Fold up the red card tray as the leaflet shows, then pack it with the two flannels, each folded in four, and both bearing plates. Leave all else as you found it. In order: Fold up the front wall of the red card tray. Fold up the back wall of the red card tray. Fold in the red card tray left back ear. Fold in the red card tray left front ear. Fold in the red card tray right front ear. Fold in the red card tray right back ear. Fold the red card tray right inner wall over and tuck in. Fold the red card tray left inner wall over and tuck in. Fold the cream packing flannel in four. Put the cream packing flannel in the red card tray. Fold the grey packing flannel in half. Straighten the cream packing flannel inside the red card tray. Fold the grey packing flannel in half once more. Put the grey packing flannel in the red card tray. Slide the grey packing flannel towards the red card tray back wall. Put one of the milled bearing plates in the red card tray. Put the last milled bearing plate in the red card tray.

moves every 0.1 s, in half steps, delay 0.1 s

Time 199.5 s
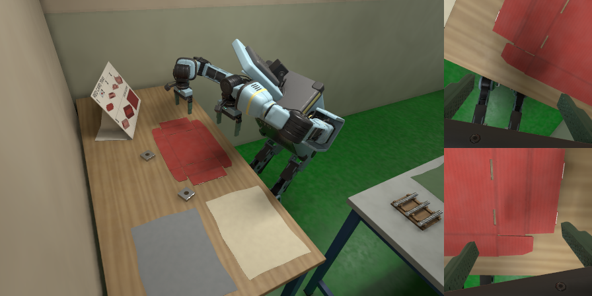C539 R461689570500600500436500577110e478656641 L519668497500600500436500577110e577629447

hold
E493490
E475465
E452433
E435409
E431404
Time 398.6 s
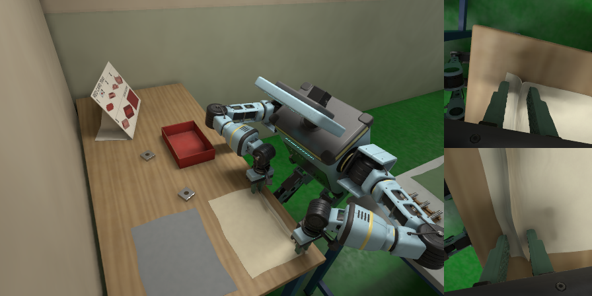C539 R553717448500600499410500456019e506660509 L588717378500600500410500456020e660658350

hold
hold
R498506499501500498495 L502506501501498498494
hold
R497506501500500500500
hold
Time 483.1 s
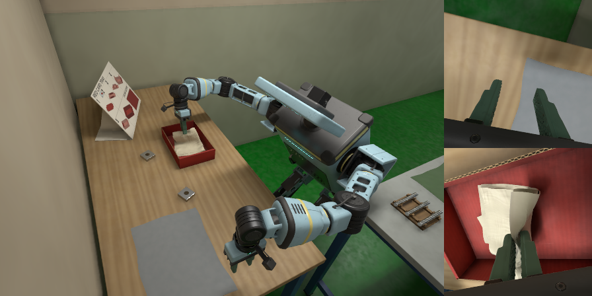C539 R467700528513595473458530586008e518662589 L527693350499600500410499456043e602647368

R493534514497500498500
R494532513496500499500
R493528510
R495526508498500499500
R497516505
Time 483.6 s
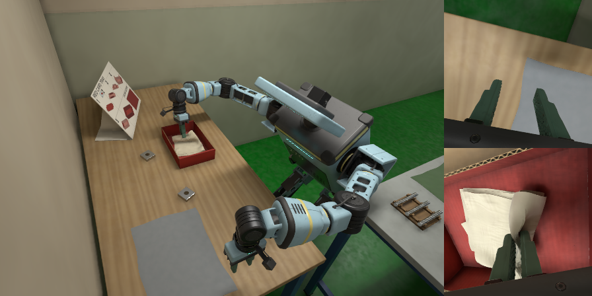C539 R465709532515594470458534584008e519665591 L527693350499600500410499456043e602647368

hold
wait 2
R498500503
R497500508
R495500511
R494500513
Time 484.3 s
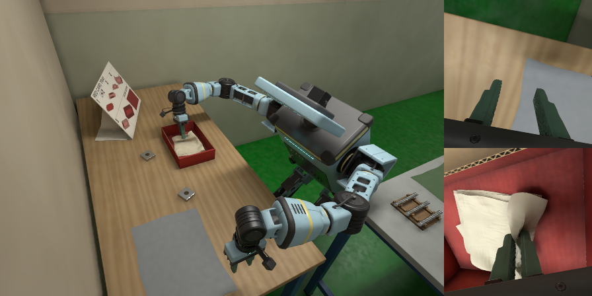C539 R464710533515594470458534584008e520665592 L527693350499600500410499456043e602647368

R493502514502500501500
R493502514
R493502514502500501500
R493504514
R494506513502500501500
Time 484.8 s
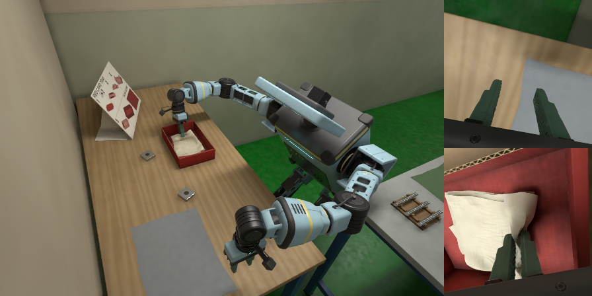C539 R463711537515594470458533585008e520665592 L527693350499600500410499456043e602647368

R495508511
R496508509502500501500
R497506508
R498504503
hold
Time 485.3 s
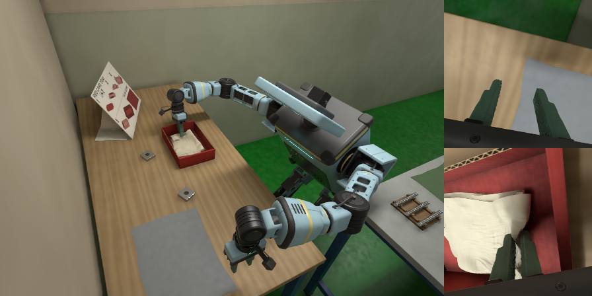C539 R461712540514595472458532585008e520666592 L527693350499600500410499456043e602647368

hold
hold
R500500500503502502513
R500500500506502502500
R500498500506500502500
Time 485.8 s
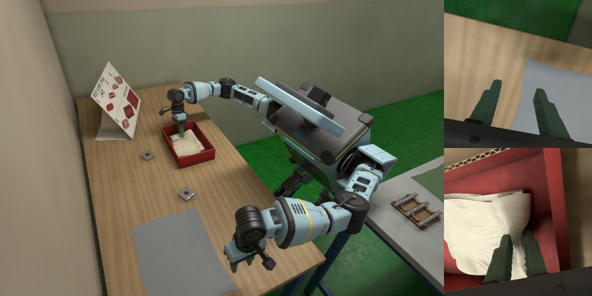C539 R461713540513595473458530586021e520666592 L527693350499600500410499456043e602647368

R500500500507500504500
R500500500507500504500
R499496502506500502500
R498486503506500502500
R497474505505500503504
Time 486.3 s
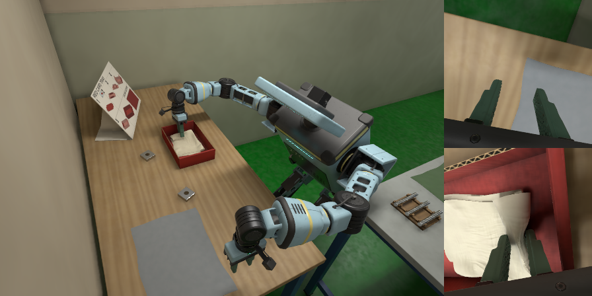C539 R461711540510597480458523588021e520665592 L527693350500600500410500456043e602647368

R497466505505500503500
R498460503507500504500
R498456503511500505500
R499454502511498505504
R501456496510496507500
